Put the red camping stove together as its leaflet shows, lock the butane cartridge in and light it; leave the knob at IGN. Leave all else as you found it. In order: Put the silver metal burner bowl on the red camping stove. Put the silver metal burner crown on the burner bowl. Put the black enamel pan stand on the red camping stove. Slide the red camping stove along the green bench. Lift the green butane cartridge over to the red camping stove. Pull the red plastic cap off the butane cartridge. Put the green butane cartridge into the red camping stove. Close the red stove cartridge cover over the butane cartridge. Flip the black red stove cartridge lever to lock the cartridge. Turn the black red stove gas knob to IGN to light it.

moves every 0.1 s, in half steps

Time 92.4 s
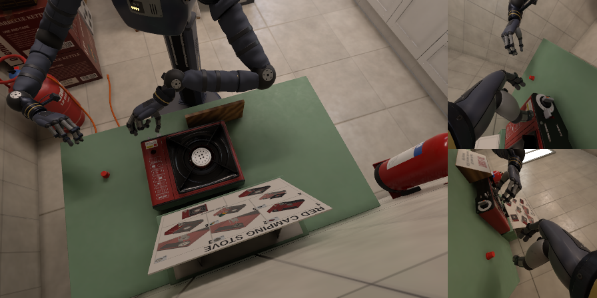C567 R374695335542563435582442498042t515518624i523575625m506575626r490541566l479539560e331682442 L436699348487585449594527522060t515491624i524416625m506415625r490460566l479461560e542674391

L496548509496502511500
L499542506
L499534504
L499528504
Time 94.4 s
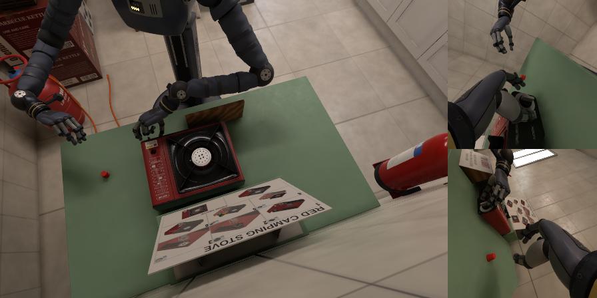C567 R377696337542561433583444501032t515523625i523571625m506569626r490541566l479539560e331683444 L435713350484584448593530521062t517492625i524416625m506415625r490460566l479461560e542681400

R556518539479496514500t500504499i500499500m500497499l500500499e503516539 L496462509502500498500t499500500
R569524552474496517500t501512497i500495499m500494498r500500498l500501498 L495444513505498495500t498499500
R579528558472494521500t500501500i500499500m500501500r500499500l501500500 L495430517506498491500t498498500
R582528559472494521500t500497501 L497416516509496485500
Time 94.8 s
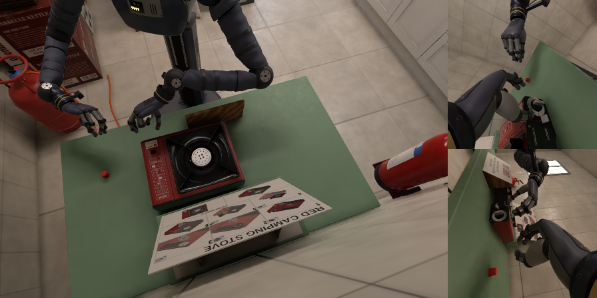C567 R393701348536552423590458514023t515529623i523568625m506566625r490540565l479539559e333688454 L434700353489586451594525523061t515491624i524416625m506415625r490460566l479461560e541679395

R583528557470494521500m500503501l500500501 L501408515512496482500
R586532553469494523500r500500501 L506402511512498482500
R589534548471494523500 L511398508512500482500
R593534536471494523500e530522516 L517396507511500484500
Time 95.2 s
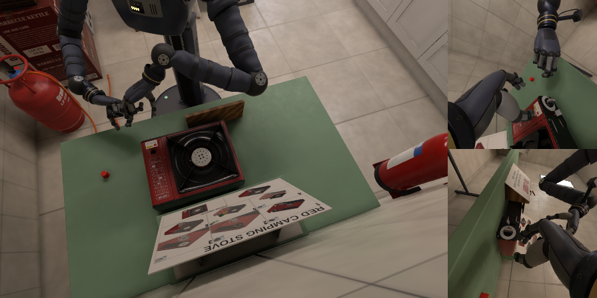C567 R411707359532540414594478525028t515525624i523569626m506568625r490540566l478539560e339693463 L436679356501591458596510526060t515491624i524416625m506415625r490460566l479461560e533670381

R592534522472496521500 L523396506509502485500
R582532508476496520500 L529398506508504489500e488428455
R568530497478496518500 L535400509506504491500
R547522491485496513500 L540404512503506493500
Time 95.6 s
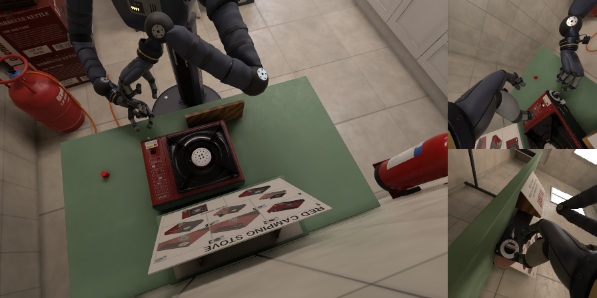C567 R428714360529528408595497530028t515525624i523569626m506568625r490540566l478539560e347698462 L444657358508592462597502523060t515491624i524416625m506415625r490460566l479461560e530655371

R526514491492498509500 L544406517503508493500
R511506494495500503500 L547408521501510494500
R502502498 L552412526500512498500
L556416529498514500500e543438510
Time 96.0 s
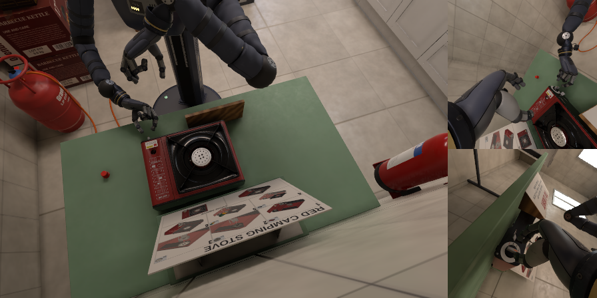C567 R430715358529525408595500530028t515525624i523569626m506568625r490540566l478539560e350700460 L454638363507592462599499515060t515491624i524416625m506415625r490460566l479461560e534642369

L557420531496514499500e550432518
L553428533496514501500e543446520
R500500500 L543440529498512502500
L529458520498508502500
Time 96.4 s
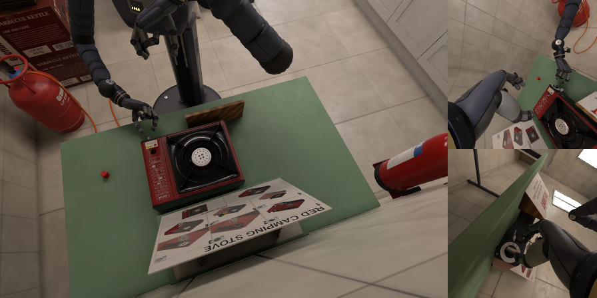C567 R430715358529525408595500530028t515525624i523569626m506568625r490540566l478539560e350700460 L465623370503591458600499506060t515491624i524416625m506415625r490460566l479461560e543631373

L518474512500506502500
L509488504
hold
hold
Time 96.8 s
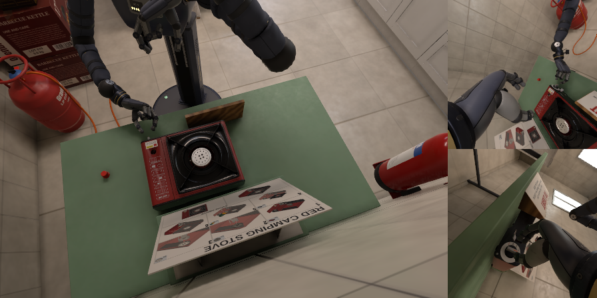C567 R430715358529526408595500530028t515525624i523569626m506568625r490540566l478539560e350700460 L466621371502591458600500504060t515491624i524416625m506415625r490460566l479461560e545630374

hold
hold
R501500496t500501500i500499500
R504502491t500507499i500496499m500497499r500500499l501500499
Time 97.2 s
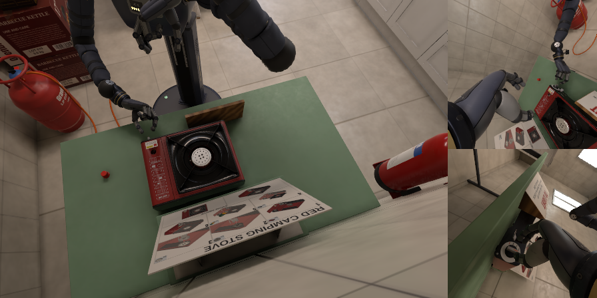C567 R430715358529526408595500530027t515526624i523568626m506568625r490540566l478539560e350700460 L466621371502591458600500504060t515491624i524416625m506415625r490460566l479461560e545630374

R505504485t500503500i500497500m500497500r500501500l501500500
R506506479t500508498i500495499m500496499r500500499l500500499
R507508473t500499500i500501500m500501500r500500501l500500501
R508508471i500501500m500501500
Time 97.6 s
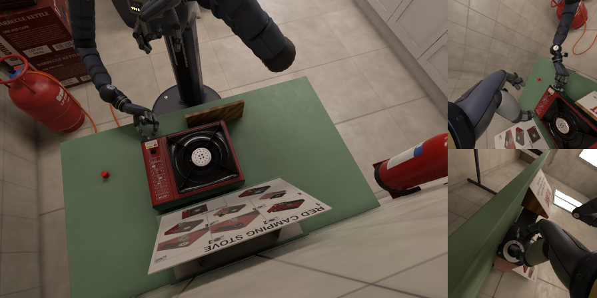C567 R432716353529526408595500530019t515531623i523565625m506565625r490540566l479539560e352701456 L466621371502591458600500504060t515491624i524416625m506415625r490460566l479461560e545630374

R507506475502500500500i500501500
R503506482
R502504488m500499500r500500499l500500499
R501502494
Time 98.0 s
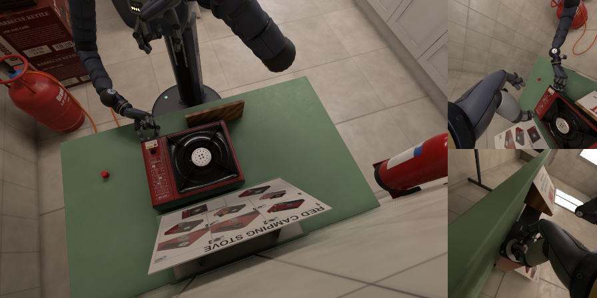C567 R433717349529526408595500530022t515529624i523565625m506566625r490540566l479539560e354701452 L466621371502591458600500504060t515491624i524416625m506415625r490460566l479461560e545630374

R500500498
hold
Rt500503500i500497500m500497500
R500500500t500504500m500496500
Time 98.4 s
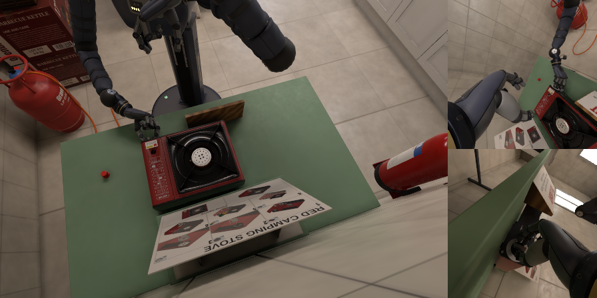C567 R433717349529526408595500530019t515530624i523564625m506564625r490540566l479539559e355701452 L466621371502591458600500504060t515491624i524416625m506415625r490460566l479461560e545630374

Ri500497500m500496500
Rt500503500i500496500m500495500
Rt500503501m500495500
Rt500503500i500496500m500494499
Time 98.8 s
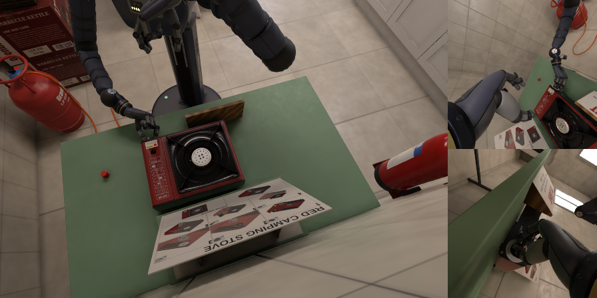C567 R433717349529526408595500530012t515533625i523560625m506562626r490540566l479539559e355701452 L466621371502591458600500504060t515491624i524416625m506415625r490460566l479461560e545630374

Rt500504500i500496500m500493499
Rt500499500i500496500m500493499
Ri500496500m500493499
Ri500496500m500492498
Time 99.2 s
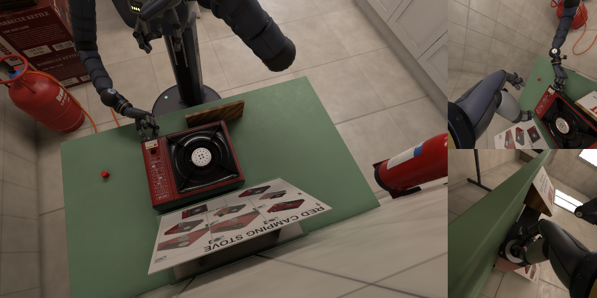C567 R433717350529526408595500531010t515532625i524555625m507560627r490540566l479539559e354701452 L466621371502591458600500504060t515491624i524416625m506415625r490460566l479461560e545630374

Ri500495500m500491498
Ri500501500
Ri500501500m499492499
Rt501519494i498492497m499490495r500500499l500500499
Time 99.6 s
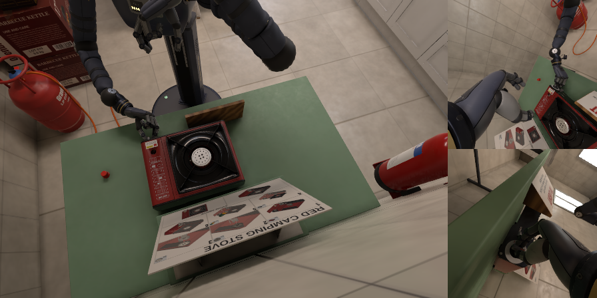C567 R434717350530526408595500531009t515532625i524554626m507558628r490540566l479539559e354701452 L466621371502591458600500504060t515491624i524416625m506415625r490460566l479461560e545630374

Rt503534485i496483493m498482490r500500497l500500497
Rt506544476i495478489m498476485l501500497
Rt506540477i495477488m498481488r500500497
Ri495476488r500500497l501501498
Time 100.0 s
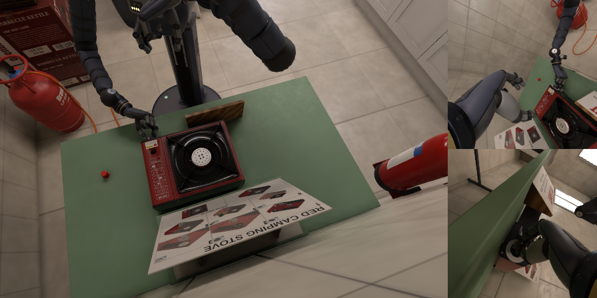C567 R433717350529526408595500530002t515537624i523554626m506554625r490540562l479539556e354701452 L466621371502591458600500504060t515491624i524416625m506415625r490460566l479461560e545630374

Rl501501498
Rr500500497l500500498
Ri494476487l500500498
R499500494497500504500r500501497l500500498
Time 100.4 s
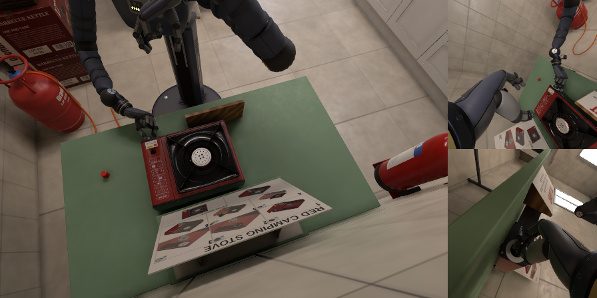C567 R433717350529526408595500530002t515536624i524553626m505554625r490540559l479540553e354701452 L466621371502591458600500504060t515491624i524416625m506415625r490460566l479461560e545630374

R497500493495496517500
R499500496489492535500l500501498
R499500496481484555500r499501499e495490471
R499500496476478573500
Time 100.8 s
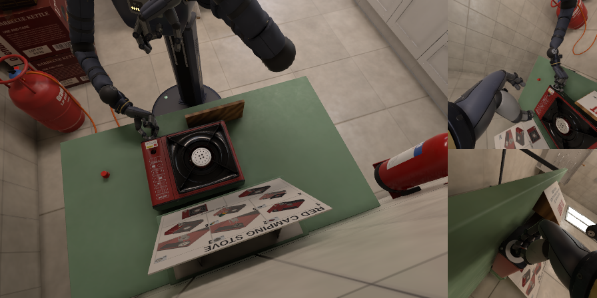C567 R433718350530526408587532537002t515537624i524553626m505554625r490541557l479541551e353699448 L466621371502591458600500504060t515491624i524416625m506415625r490460566l479461560e545630374

R499500496474478583500
R499500494474478585500t506539478i494475487r500501499l500501500 L500500500
R499500494474478585500e514486446
R499498494476478585500
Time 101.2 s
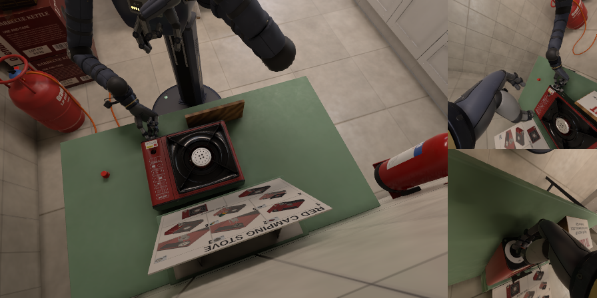C567 R433718350528526408544582536002t515537623i523554626m505555626r490542556l478542551e354697438 L466621371502591458600500504060t515491624i524416625m506415625r490460566l479461560e545630374

R499498494476476585500t506538479i494474486m499480487r500501499
R499498494474476583500
R499498494474476583500e527484446
R499498494476476585500
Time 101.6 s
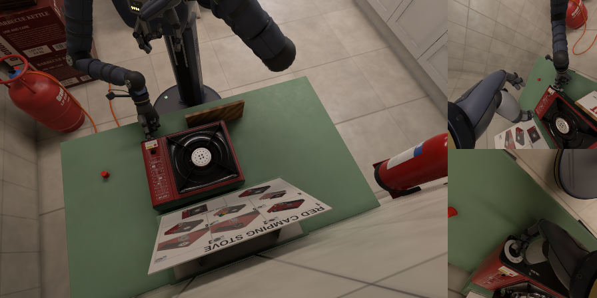C567 R433718349528526408482596521002t515538623i524554626m506555626r490543556l478542551e358693427 L466621371502591458600500504060t515491624i524416625m506415625r490460566l479461560e545630374

R501498496476476585500
R501498496474476581500
R501496496479480565500
R501496496487486548500i493473485
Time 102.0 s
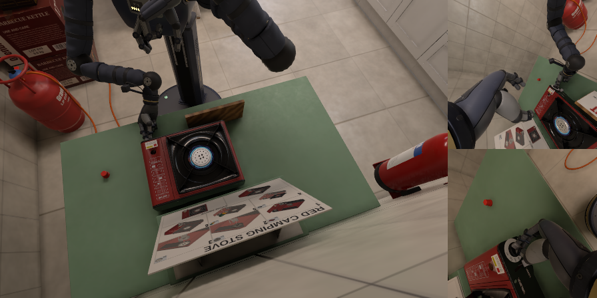C567 R433718349528525408434575500002t516537623i524555626m506554626r490543556l478542551e364689417 L466621371502591458600500504060t515491624i524416625m506415625r490460566l479461560e545630374

R501496496493492527500
R503496496
hold
Rt503538479m498482488
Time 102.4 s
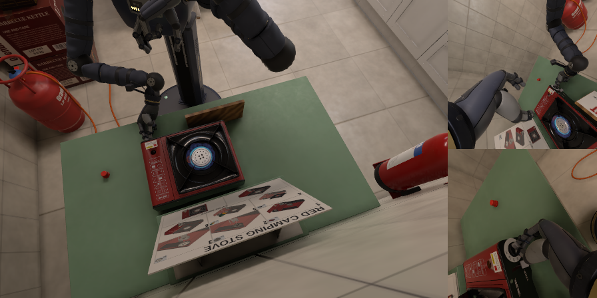C567 R432718349528526407428570498002t517537624i524555626m506553626r490543556l478542551e365688416 L466621371502591458600500504060t515491624i524416625m506415625r490460566l479461560e545630374

Rt501529486i495478489m499486491
Rt500511496i498492497m499495497
Rt500499500i500501500m502501500
Rt501498500i501502500m503502500
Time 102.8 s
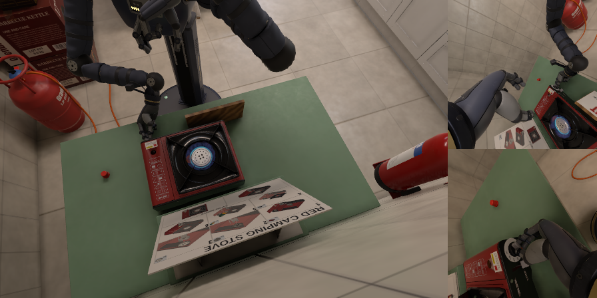C567 R433718349528526408428569498006t517536624i524558627m506555626r490543556l478542551e365688416 L466621371502591458600500504060t515491624i524416625m506415625r490460566l479461560e545630374

R503496496t500497500i500502500m501503500
Rt500496500i500503500m500503500
Rt499488500i500511498m501512499r500498504l501498502
Rt499486501i500513498r500499504l500499503
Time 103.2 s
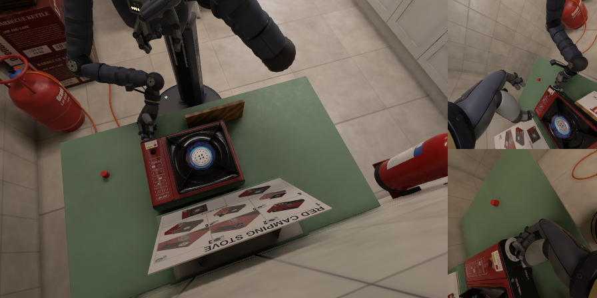C567 R433718349528526408428569497013t517533623i524562626m506561626r490542557l478541552e365688415 L466621371502591458600500504060t515491624i524416625m506415625r490460566l479461560e545630374

Rt498486501i500507499m500507500r500498507l500498506
Rt499498501i500500501l500500504
Rt499503500i500497500r500500504l500500502
R497498506t500505500i500498500r500500502l501500502
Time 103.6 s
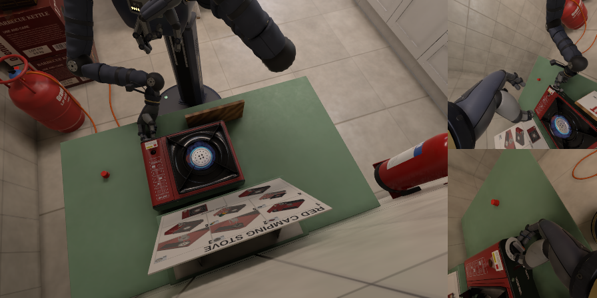C567 R433717349528526408428569497029t515524624i524568625m506568626r490541564l478540557e365688415 L466621371502591458600500504060t515491624i524416625m506415625r490460566l479461560e545630374

R495496513r500500502l500500502
R491492525
R483486533500500498500r500500501l500500501
R469476535502502492500
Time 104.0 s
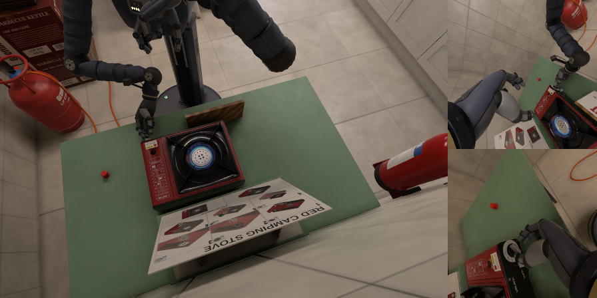C567 R430715355529526408429570497027t515526624i524568625m506568626r490540566l478540559e362688417 L466621371502591458600500504060t515491624i524416625m506415625r490460566l479461560e545630374

R455464532503504486500
R439452523505504483500l501499501e435488530
R426442512506504479500t500496500i500504500m500504500
R420438503506506477500t500487500i500513500m500513500
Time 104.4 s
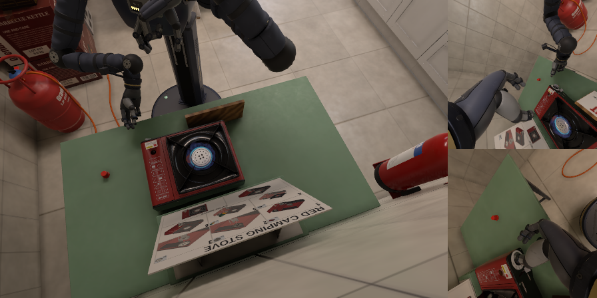C567 R416704359529526408440580503031t515524624i524570625m506570626r490540566l479539560e348685423 L466621371502591458600500504060t515491624i524416625m506415625r490460566l479461560e545630374

R419436497506508477500t500479500i500520500m500520500
R428442494506506479500i500517500m500517500
R438450494505506483500i500509500
R456464496504504489500
